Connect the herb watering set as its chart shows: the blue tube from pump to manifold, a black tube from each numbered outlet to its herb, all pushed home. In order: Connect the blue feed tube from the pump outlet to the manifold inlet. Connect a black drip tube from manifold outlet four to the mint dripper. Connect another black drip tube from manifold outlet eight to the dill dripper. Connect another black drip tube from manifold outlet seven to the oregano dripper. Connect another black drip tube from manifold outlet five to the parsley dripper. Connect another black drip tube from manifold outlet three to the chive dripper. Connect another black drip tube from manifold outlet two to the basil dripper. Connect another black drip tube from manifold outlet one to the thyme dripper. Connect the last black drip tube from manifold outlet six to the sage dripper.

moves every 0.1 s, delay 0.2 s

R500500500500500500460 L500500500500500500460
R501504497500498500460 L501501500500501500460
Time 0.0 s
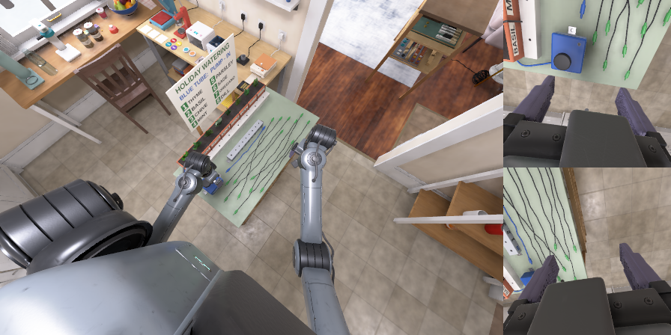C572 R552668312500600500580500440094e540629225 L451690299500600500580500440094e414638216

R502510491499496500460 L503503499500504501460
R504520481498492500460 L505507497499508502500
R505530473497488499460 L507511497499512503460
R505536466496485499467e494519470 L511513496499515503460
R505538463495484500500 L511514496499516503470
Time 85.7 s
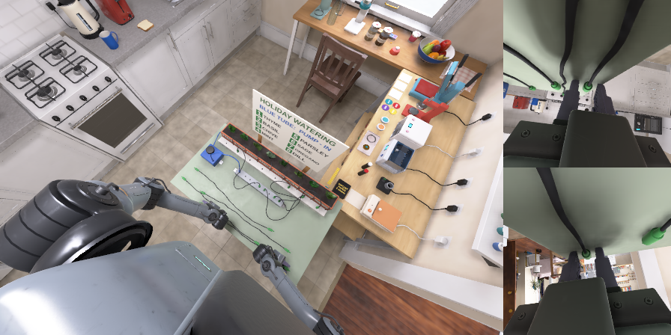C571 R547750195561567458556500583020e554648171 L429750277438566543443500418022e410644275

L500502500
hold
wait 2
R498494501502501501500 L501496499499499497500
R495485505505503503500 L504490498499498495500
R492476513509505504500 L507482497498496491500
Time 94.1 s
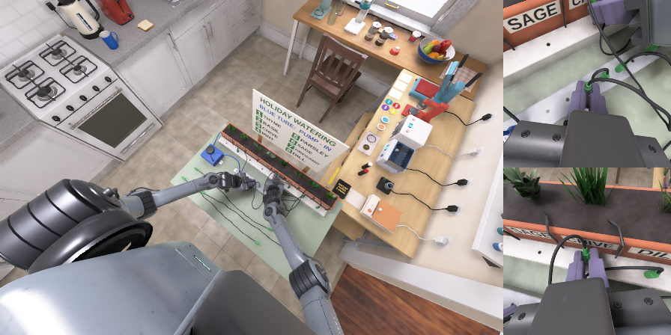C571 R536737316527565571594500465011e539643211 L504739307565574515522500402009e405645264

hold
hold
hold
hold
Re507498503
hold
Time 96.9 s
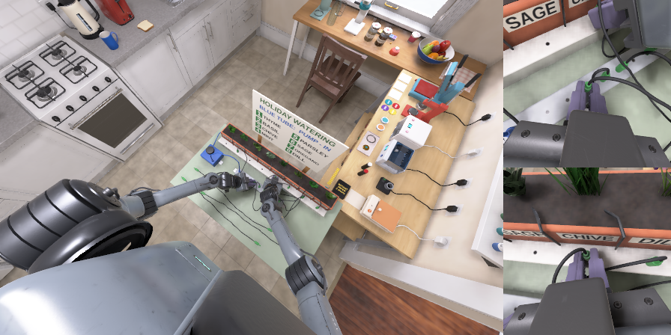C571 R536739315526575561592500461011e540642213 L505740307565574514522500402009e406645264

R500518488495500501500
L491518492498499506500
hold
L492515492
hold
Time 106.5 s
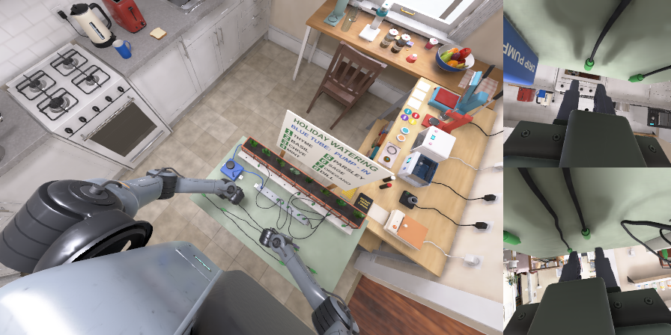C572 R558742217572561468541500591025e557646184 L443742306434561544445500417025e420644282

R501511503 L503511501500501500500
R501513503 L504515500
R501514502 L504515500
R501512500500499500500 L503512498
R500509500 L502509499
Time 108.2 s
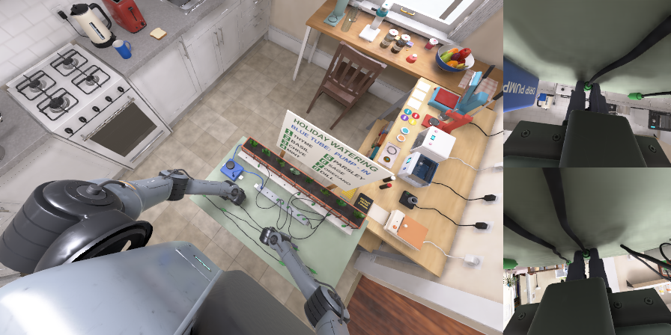C572 R558750218572562468540500592010e553647191 L445750306435562544444500417010e429645282

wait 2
R499497500501501501500 L500498499499499497500
R497493501503502501500 L502493499499497494500
R496488503506504502500 L503488499499495490500
R494484504508506504500 L505484498499493487500
R493482506510507504500 L505482497499493485500
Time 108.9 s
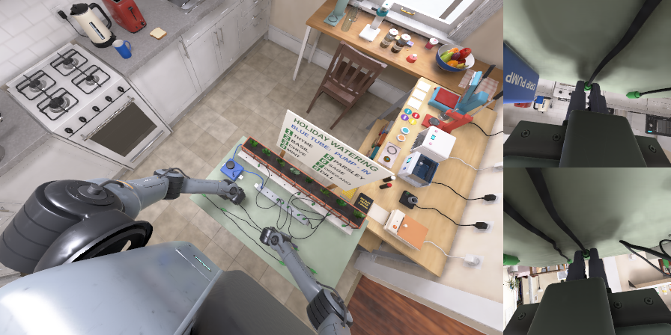C572 R557746219569566469545495589010e556646187 L446746305440569540449505414010e421644283

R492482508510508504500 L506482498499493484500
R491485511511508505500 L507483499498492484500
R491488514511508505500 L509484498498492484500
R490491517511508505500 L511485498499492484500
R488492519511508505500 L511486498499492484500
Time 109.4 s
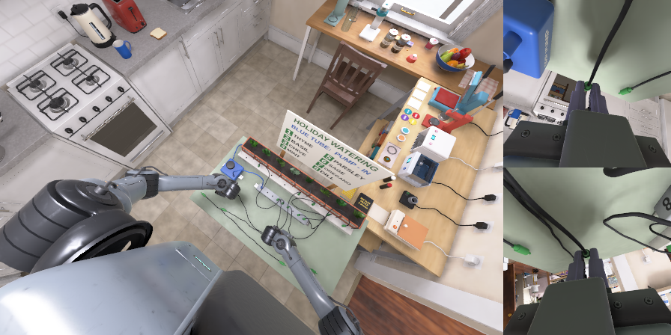C572 R553738224559576474557484581010e562645178 L450738304457585531464515408010e403640281

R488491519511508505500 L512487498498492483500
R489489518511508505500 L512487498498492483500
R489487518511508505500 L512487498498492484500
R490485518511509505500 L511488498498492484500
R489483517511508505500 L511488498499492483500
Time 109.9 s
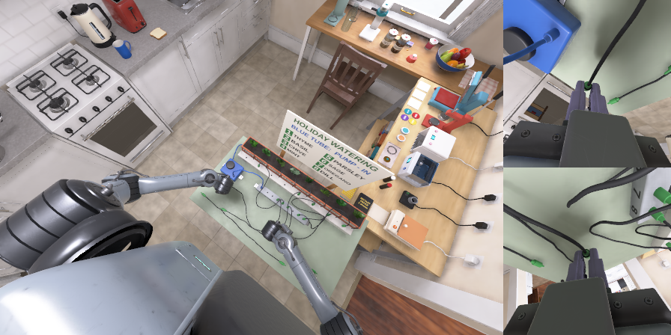C572 R546733234547586482571475566010e562645175 L457730303481595523484520403010e391636275

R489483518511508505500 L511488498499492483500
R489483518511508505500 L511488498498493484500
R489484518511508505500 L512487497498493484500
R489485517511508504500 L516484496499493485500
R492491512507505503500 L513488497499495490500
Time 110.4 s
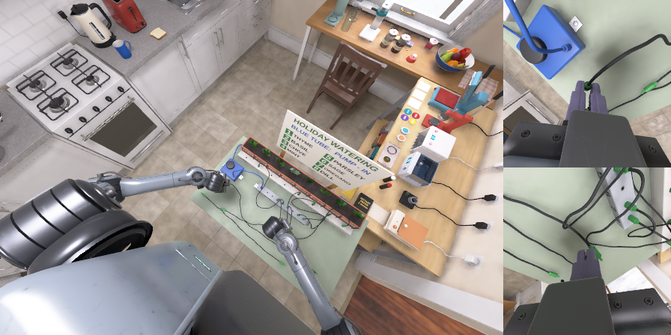C572 R539723245536593496584470546000e562645172 L464722301511598519507519402010e381630272

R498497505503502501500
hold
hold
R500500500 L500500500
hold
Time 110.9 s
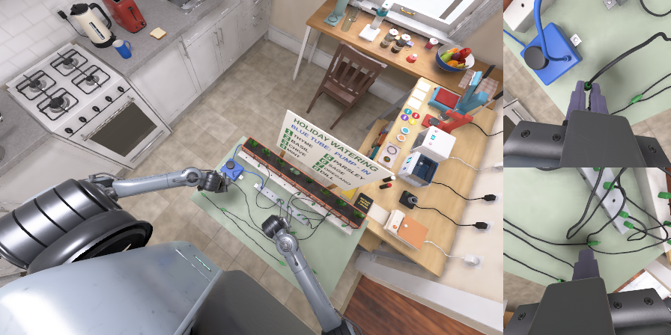C572 R538721247534594499586469542000e562645172 L466720301516597519511518402010e379629271

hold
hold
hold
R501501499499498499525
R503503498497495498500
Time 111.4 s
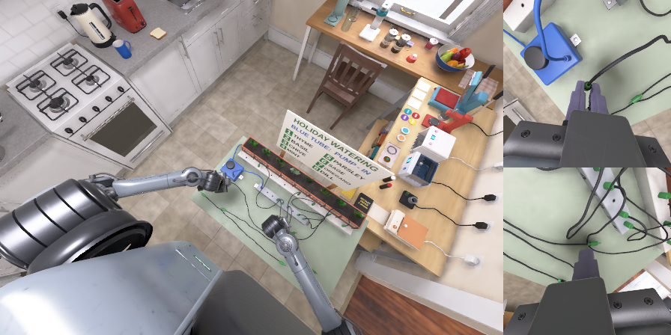C572 R538721247534594499585469542000e562645172 L466720301516597519511518402010e379629271

R506506497495491496500
R508509497493488494500
R509510496492486493500
R509510495491485493500
R509511495491485493500
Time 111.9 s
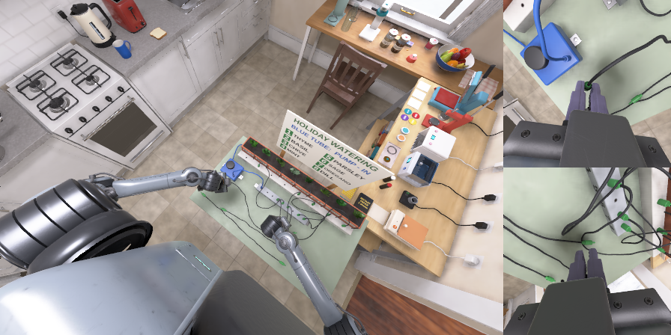C572 R542725245544590497571468562025e565644177 L466720301516597519511518402010e379629271

R508511496491486493500
R508510496491486493500
R509510495492485493500
R510511495492485493500
R509511495491485493500
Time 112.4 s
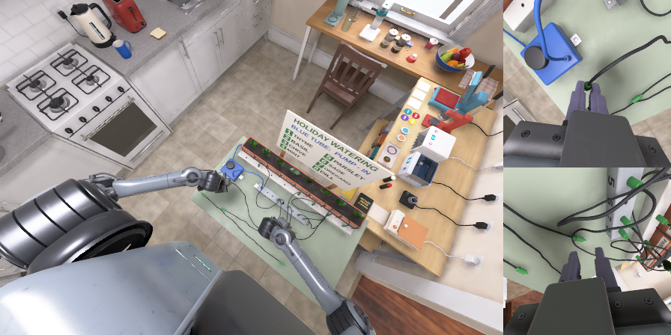C572 R547731243557582497546471584025e567642185 L466720301516597519511518402010e379629271

R508510495491485493500
R509510495491486493500
R510510495492486493500
R509511495492485493500
R509511495491485493500
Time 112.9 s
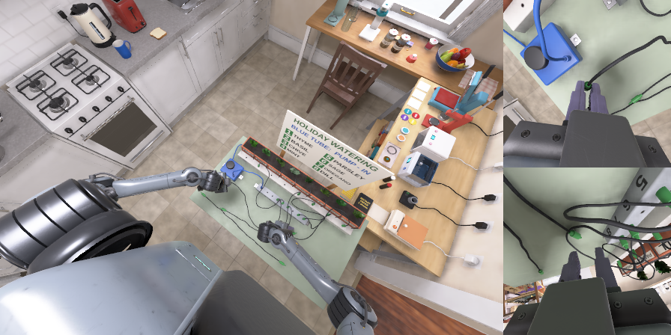C572 R552736240567574501519481596025e567641194 L466720301516597519511518402010e379629271

R509510495491486493500
R508510495492486494500
R508510495492487494500
R507507497494490495500
R504504499496494497500
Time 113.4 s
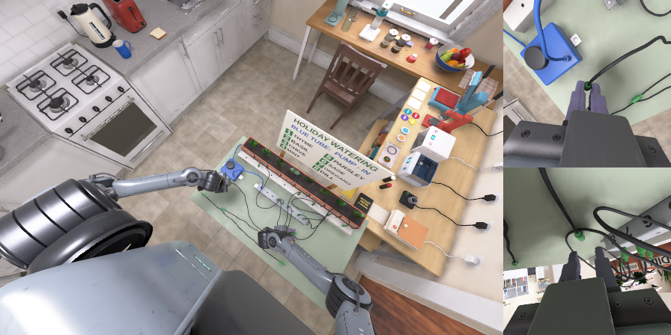C572 R557742238575565510491496600025e565640201 L466720301516597519511518402010e379629271

R502502499498497499500
hold
R500500500500500500500
R500500500
R499501500
R499505500500503499500
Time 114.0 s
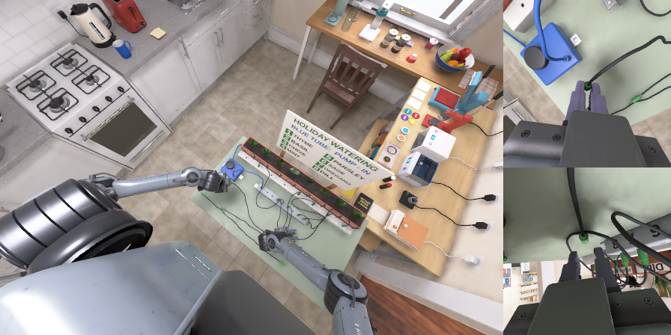C572 R558743237576563512485500599025e564640203 L466720301516597519511518402010e379629271

R498510500500505498500
R497513500500504499500
R498513500500502499500
R499510500
R499507500
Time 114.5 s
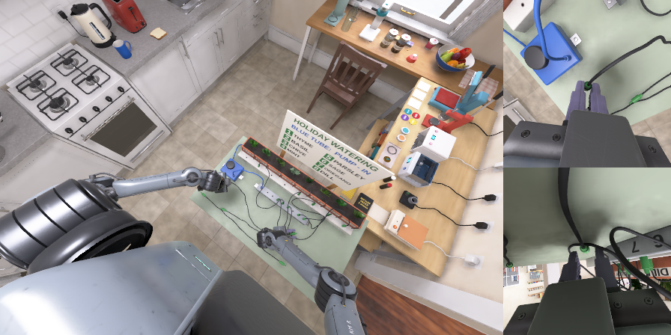C572 R557749237578562507490500600025e557642204 L466720301516597519511518402010e379629271

R499504500
hold
hold
hold
hold
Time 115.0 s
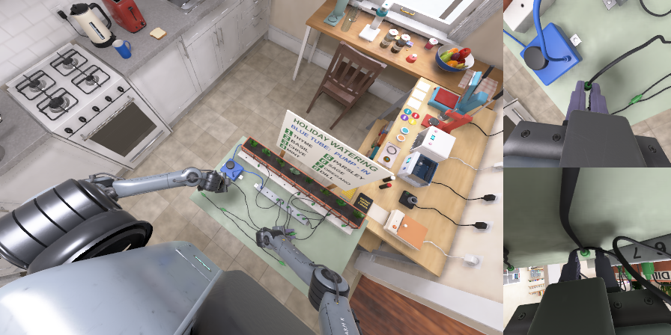C572 R557750237579561507490501600025e554643205 L466720301516597519511518402010e379629271

hold
hold
hold
hold
hold
